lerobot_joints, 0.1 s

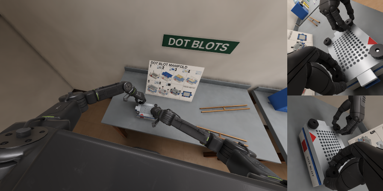R joints 28 28 -74 103 12 -55 40, 401 -1 78, 0 -1 -100, 79 61 -1, 24, tips 14 21 105, 20 57 105, 6 58 105, -8 34 48, -18 34 44. L joints 43 36 -70 76 89 -49 -61, 485 126 78, -1 2 -100, -13 99 2, 23, tips 14 -21 104, 20 -57 105, 5 -57 105, -8 -35 48, -18 -35 43. Torso joints 871. Base. Camera 122 16 748, 54 12 -83, 22 -98 0
{"right_j1.pos": 28.3, "right_j2.pos": 28.3, "right_j3.pos": -74.0, "right_j4.pos": 103.1, "right_j5.pos": 11.7, "right_j6.pos": -55.1, "right_j7.pos": 39.6, "right_grip.pos": 30, "right_thumb_x.pos": 14.3, "right_thumb_y.pos": 21.0, "right_thumb_z.pos": 104.7, "right_index_x.pos": 20.3, "right_index_y.pos": 56.7, "right_index_z.pos": 105.2, "right_middle_x.pos": 5.6, "right_middle_y.pos": 58.3, "right_middle_z.pos": 105.1, "right_ring_x.pos": -8.3, "right_ring_y.pos": 33.7, "right_ring_z.pos": 48.5, "right_little_x.pos": -18.4, "right_little_y.pos": 33.6, "right_little_z.pos": 43.9, "left_j1.pos": 42.9, "left_j2.pos": 36.3, "left_j3.pos": -70.2, "left_j4.pos": 76.0, "left_j5.pos": 88.6, "left_j6.pos": -49.1, "left_j7.pos": -60.7, "left_grip.pos": 28, "left_thumb_x.pos": 14.4, "left_thumb_y.pos": -21.4, "left_thumb_z.pos": 104.5, "left_index_x.pos": 19.6, "left_index_y.pos": -56.7, "left_index_z.pos": 105.2, "left_middle_x.pos": 5.2, "left_middle_y.pos": -57.2, "left_middle_z.pos": 105.1, "left_ring_x.pos": -7.9, "left_ring_y.pos": -34.5, "left_ring_z.pos": 47.9, "left_little_x.pos": -18.1, "left_little_y.pos": -35.0, "left_little_z.pos": 43.0, "t1.pos": 870.8, "forward.pos": 0.0, "left.pos": 0.0, "turn_left.pos": 0.0}

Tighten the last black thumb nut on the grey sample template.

{"right_j1.pos": 46.0, "right_j2.pos": 31.8, "right_j3.pos": -89.5, "right_j4.pos": 96.7, "right_j5.pos": 48.5, "right_j6.pos": -36.6, "right_j7.pos": 0.5, "right_grip.pos": 39, "right_thumb_x.pos": 12.8, "right_thumb_y.pos": 18.9, "right_thumb_z.pos": 104.7, "right_index_x.pos": 20.3, "right_index_y.pos": 58.7, "right_index_z.pos": 105.2, "right_middle_x.pos": 5.5, "right_middle_y.pos": 59.8, "right_middle_z.pos": 105.1, "right_ring_x.pos": -8.3, "right_ring_y.pos": 33.7, "right_ring_z.pos": 53.0, "right_little_x.pos": -17.9, "right_little_y.pos": 33.1, "right_little_z.pos": 47.9, "left_j1.pos": 34.0, "left_j2.pos": 40.3, "left_j3.pos": -65.4, "left_j4.pos": 90.1, "left_j5.pos": 52.8, "left_j6.pos": -38.8, "left_j7.pos": -6.2, "left_grip.pos": 37, "left_thumb_x.pos": 12.9, "left_thumb_y.pos": -20.3, "left_thumb_z.pos": 104.5, "left_index_x.pos": 19.6, "left_index_y.pos": -59.4, "left_index_z.pos": 105.2, "left_middle_x.pos": 5.2, "left_middle_y.pos": -59.3, "left_middle_z.pos": 105.1, "left_ring_x.pos": -7.9, "left_ring_y.pos": -33.5, "left_ring_z.pos": 52.9, "left_little_x.pos": -18.1, "left_little_y.pos": -33.9, "left_little_z.pos": 47.5, "t1.pos": 870.2, "forward.pos": -0.1, "left.pos": 0.0, "turn_left.pos": 0.0}
